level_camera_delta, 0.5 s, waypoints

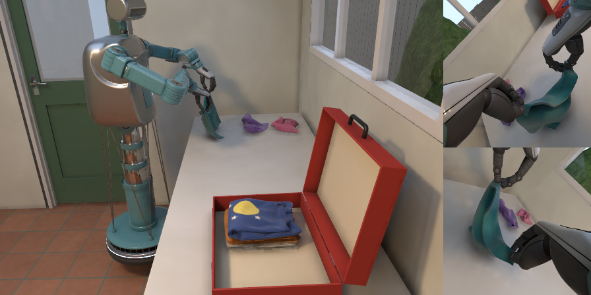R -121 559 1912, 2 100 1, 92 -2 40, 1, tips 17 43 122, 21 60 125, 3 58 125. L -100 494 2073, 0 100 0, -92 0 40, 0, tips 16 -41 123, 21 -57 125, 5 -55 124. Base. Camera 749, -2 38 92, 100 5 0

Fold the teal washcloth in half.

R523426436498501502499t501515494i499485494m501493497 L511466455500500500499t501488496i499511496m500502499 B500500500
